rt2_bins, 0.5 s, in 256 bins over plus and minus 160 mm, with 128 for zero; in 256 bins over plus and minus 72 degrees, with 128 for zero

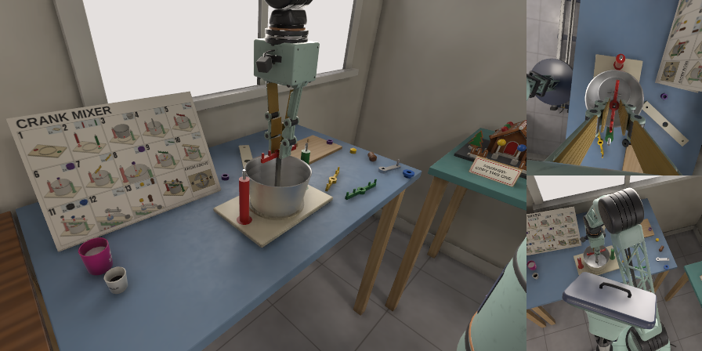R 571 288 185, 0 -1 -100, 94 34 0, 23. Base. Camera -10 607 488, 78 -37 -51, -41 -91 3

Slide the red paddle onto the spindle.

0 128 128 93 128 128 128 237 128 128 128
